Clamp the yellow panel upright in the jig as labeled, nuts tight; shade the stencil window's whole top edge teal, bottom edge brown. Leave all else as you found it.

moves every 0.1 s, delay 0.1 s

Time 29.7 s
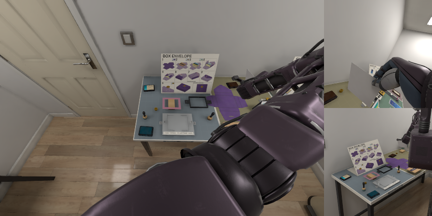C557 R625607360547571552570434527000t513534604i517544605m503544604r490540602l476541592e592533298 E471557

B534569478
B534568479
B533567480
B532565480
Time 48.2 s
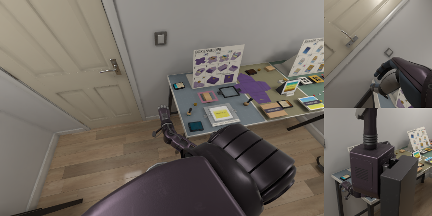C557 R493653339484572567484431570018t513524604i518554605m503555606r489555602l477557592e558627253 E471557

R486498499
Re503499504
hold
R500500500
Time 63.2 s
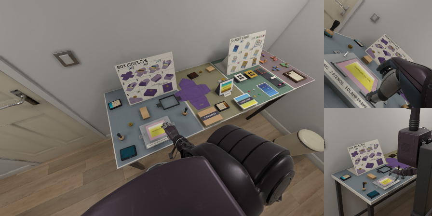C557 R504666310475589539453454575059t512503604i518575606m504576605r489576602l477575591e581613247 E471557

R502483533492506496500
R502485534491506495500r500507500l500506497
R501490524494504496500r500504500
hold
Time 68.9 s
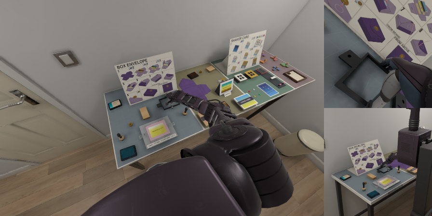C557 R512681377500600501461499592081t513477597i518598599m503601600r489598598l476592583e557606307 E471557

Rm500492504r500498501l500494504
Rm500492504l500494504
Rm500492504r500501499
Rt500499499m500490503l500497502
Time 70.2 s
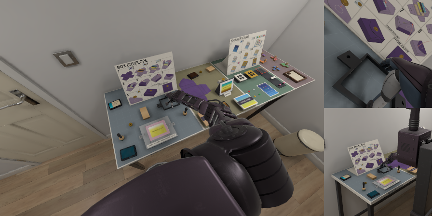C557 R512680377499600501461499592081t512473593i518596599m503598601r489596599l477581589e557606307 E471557

Ri500496502
Rt500501500i500498501
Rt500502501i500495503m500491504r500498501l499501499
Ri500492504r500496501
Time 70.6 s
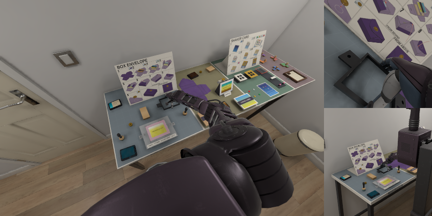C557 R512680377499600501461499592081t513479596i518596600m503598601r489596599l477585587e557606307 E471557

Rt499502502i500491504m500489504
Rt498505502i500489504m500488503l499501499
hold
hold
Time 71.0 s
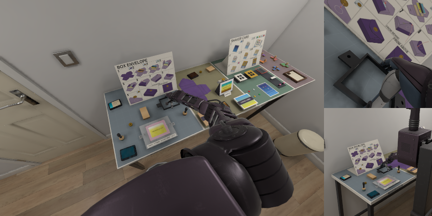C557 R512680377499600502461498592081t513480598i518596601m503597603r489595599l477583588e557606307 E471557

R500498497i500490504r501497501
R500490497
R499475495t497502501i500488505r501496502
R497461493
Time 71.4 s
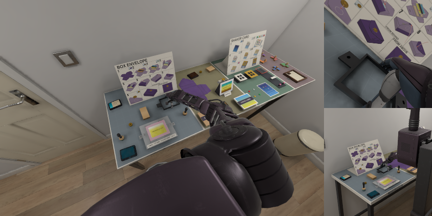C557 R512678376500600500461499592081t514480598i518596601m503595603r490596599l477583588e558606306 E471557

R495455488e525481502
R494456483t496502500m501491502r500494502
R490465473
R485475463
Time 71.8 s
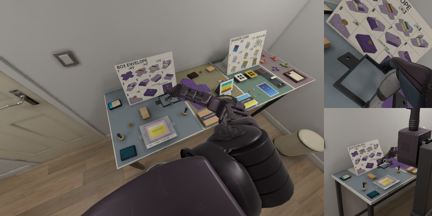C557 R510661371500600500461500592081t514479598i518595601m503594604r490595600l477583588e567600307 E471557

R481487454
R480494448
R480499446499500501500
R480500447
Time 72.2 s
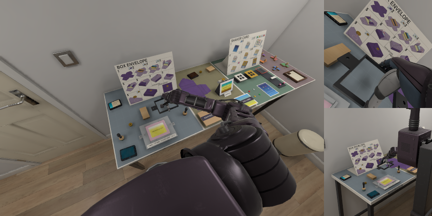C557 R503656353500600500461500592081t513479598i518595602m504594604r490594600l477583588e572600303 E471557

R479500446
R479500447
R480502450
R483504457t496503501i499489504m501493502r501494502
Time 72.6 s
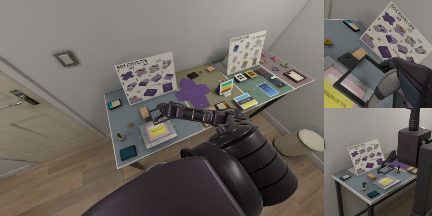C557 R496656333499600500461500592081t513479598i518595602m504594604r490594600l477584588e572606296 E471557

R487505468e494511490
R492506479499499501500
R494509486
R495511488
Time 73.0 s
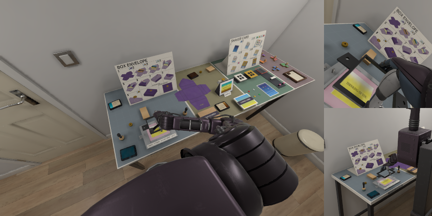C557 R492659322498600499461500592081t513479598i518595602m504594604r490594600l477584588e569611292 E471557

R496513491
R497514494
R498516495
R498516496
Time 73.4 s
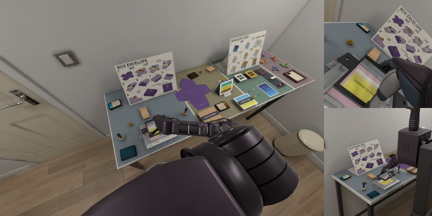C557 R490664319498600499461500592081t513479598i518595602m504594604r490594600l476584588e568614289 E471557

R498516497
R498515497
R499510497
Ri500488504m501493501r500494502
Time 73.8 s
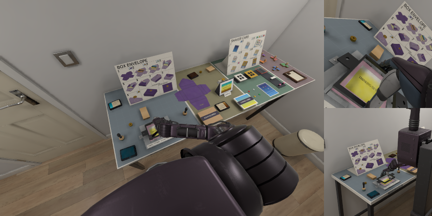C557 R490670317498600499461500592081t513479598i518595602m504594604r490594600l476584588e567616287 E471557

hold
hold
R499500500t497504501i499489503
hold
hold
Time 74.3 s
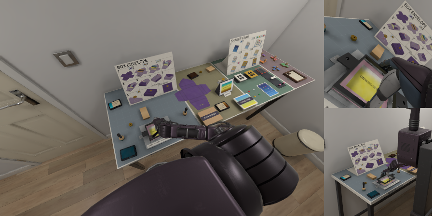C557 R490671317498600499461500592081t513479598i518594602m504594604r490594600l476584588e567616286 E471557

hold
hold
hold
R499500500
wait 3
R499501501501500501500
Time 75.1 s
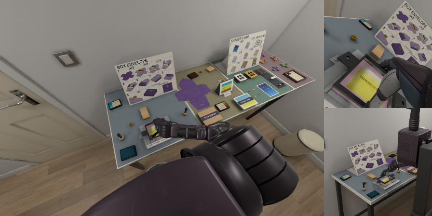C557 R490671317498600499461500592081t514479598i518595601m504594604r490594600l476584588e567616286 E471557

R500502501501499502500
R500502501
R500501500
R499502500501500500500
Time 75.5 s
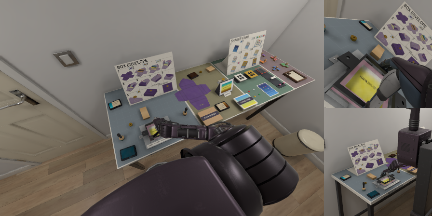C557 R490672318496600500460499592081t514479598i518595601m504594604r490594600l476584588e567616286 E471557

R499504500
R499504499
R499505499
R499506499
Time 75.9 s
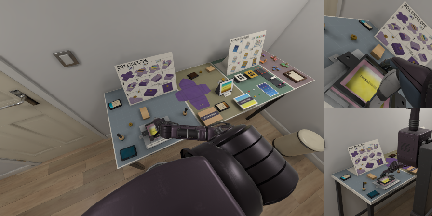C557 R490673318496600501460498592081t514479598i518595601m504594604r490594600l476584588e567616285 E471557

R499507500
R499507500
R499507500
R499505499
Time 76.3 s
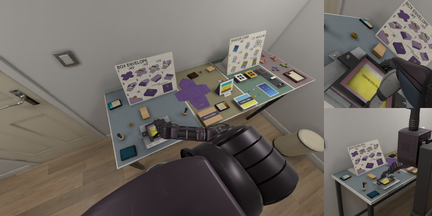C557 R490676318496600501460498592081t514479598i518595601m504594604r490594600l476584588e566617285 E471557

hold
hold
Ri500488504m500494501
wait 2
Rt501502501i500494502m500497501r500497501
Rt500499500i499500500m501500500r500499500l500501500
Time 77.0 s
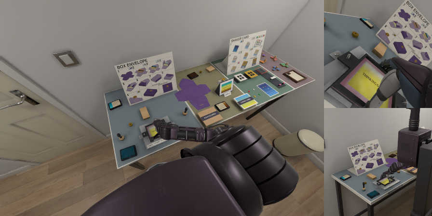C557 R490677318496600501460498592081t514479598i518595601m504594604r490594600l476584588e566617284 E471557

Rt499498499i500502499m500502499r500502499l500502499
Rt503496497i500504497m500504497r500504497l500503498
Rt500494494i500508494m500510492r500506496l500511492
Rt498496496m500508494r500508494l500514489
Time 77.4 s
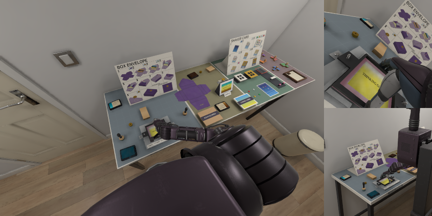C557 R490677318496600501460498591081t515475596i518597600m504597602r490597598l477586587e566617284 E471557

Rt497501500i500504497m500505496r500506496l499513490
Rt498504502
R500497500m500499500
R500493500t500502501
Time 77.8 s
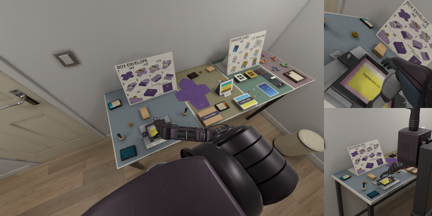C557 R490677318496600501460498592081t513475595i518603595m504604597r489603594l476600576e566617284 E471557

R499483500
R499471499e506492510
R499471499
R499482500
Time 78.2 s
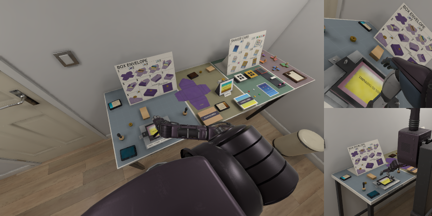C557 R490669318496600501460498592081t513476595i518603595m504603597r489603594l476600576e568616286 E471557

R499495500
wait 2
Ri500499501
Rt500503502i500496503m500498501r500492503l500499501
Rt500507505i501491506m501494504r500465504l501481511
Rt499511507i502489508m501489507r501436484l504451509
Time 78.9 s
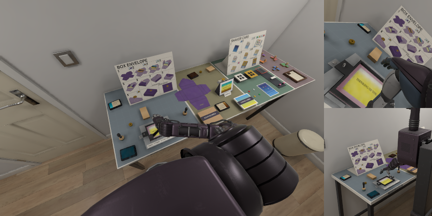C557 R490666318496600501460498592081t513477596i518602596m504603597r490602594l476600576e568614288 E471557

Rt501511506i502491506m501489507r502441463l506437486
Rt503507503i501494503r501467461l505453464
Rt500504502r501491475l503479467
Ri500498501r501499493l500497482
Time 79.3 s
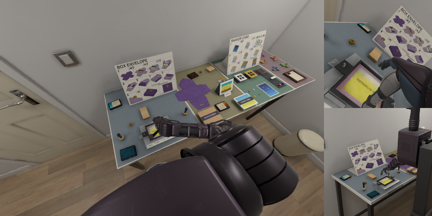C557 R490666318496600501460498592081t513488603i520591603m505591605r491535566l481535569e568614288 E471557

Rr501500498l500500495
Rt500503501i500498501m500498500r500500498l500500497
R492497501500495500500t500513501i500485501m500488500
R482492503500488500500t500513501i500488501
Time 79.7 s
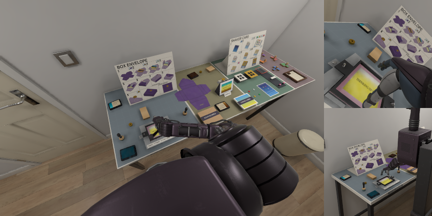C557 R490666318496600501460498592081t512490603i520589604m505590605r492534557l482532551e568614288 E471557

R472492506500483499500t500512500i500489500m500488500
R465497507500481499500t500510500i500490500m500488500r500500499
R462502507500480499500t500506500i500489500m500488500
R461505507500480499500t500507500i500496500m500495500
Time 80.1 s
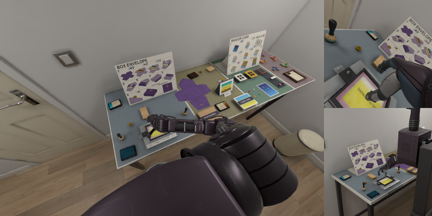C557 R481664320497600500443498582057t513505605i520574606m505575605r491534556l482532550e563614293 E471557

R462505507500480499500i500496500m500495500
R462506508501481500500t500504500
R462506507501480500500t500501500m500498500
R462506507500480500500t500507499i500495499m500496499r500500498l501501499
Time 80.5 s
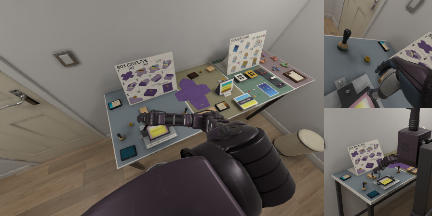C557 R466666323499600500423499563042t513512605i520566606m505567605r491534555l482532550e551614301 E471557

R462505507500481499500t500501500i500500499m500499500r501500500l501500500
R464506507500482499500i500501500r500500501
R468508505500483499500r500500501
R472511504500485500500
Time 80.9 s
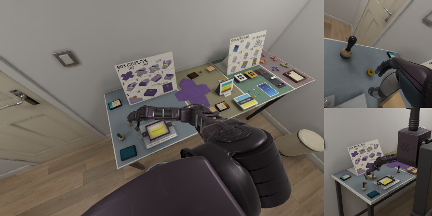C557 R452669326500600500409500541038t513514604i520565605m505565605r492534555l482533550e538611307 E471557

R481509502500489500500
R491505501
hold
hold
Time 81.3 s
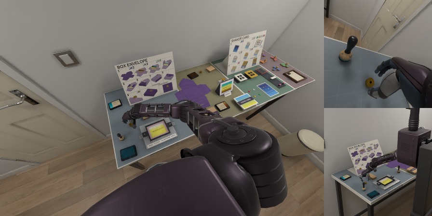C557 R444672328500600499404501526039t513513605i520566606m505565605r492534556l482532550e529609310 E471557

hold
hold
R499501499
R498508498
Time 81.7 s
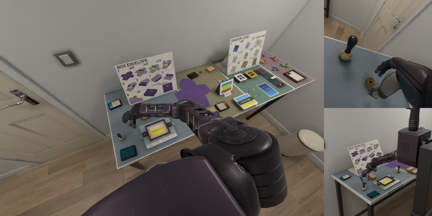C557 R444672328500600499404500526039t513513605i520566606m505565605r492534556l482532550e529609310 E471557

R498515498501500500500
R499516498
R499512499
hold
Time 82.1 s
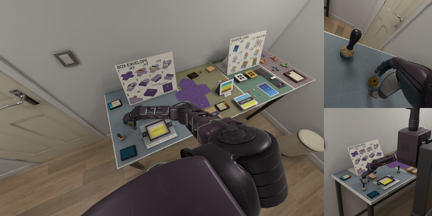C557 R443677327500600500404500526039t513513605i520566606m505565605r492534556l482532550e527610309 E471557

hold
R500500499
Rt500506500i500495500m500495500
hold
Ri500495500m500495500
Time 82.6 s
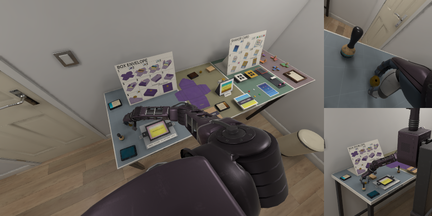C557 R443678327500600500404500526035t513516605i520563606m505563605r492534556l482532550e527611308 E471557

Rt500505500i500494500m500495500
Rt500505500i500494500m500495500
Ri500494500m500495500
Rt500505500i500494500m500495500
